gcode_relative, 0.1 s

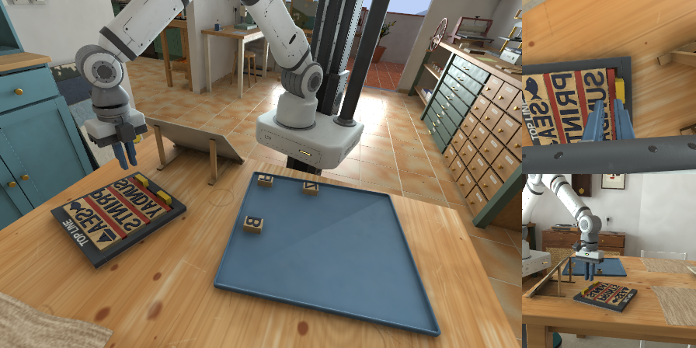R 628 -158 95, -1 0 -100, -100 4 1, 12. Base. Camera 865 386 460, -68 -43 -59, -58 81 8

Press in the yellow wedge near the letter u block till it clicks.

G91 G1 X12.5 Y-2.5 Z14.6 A0.1 B-0.1 C0.0 S47.5
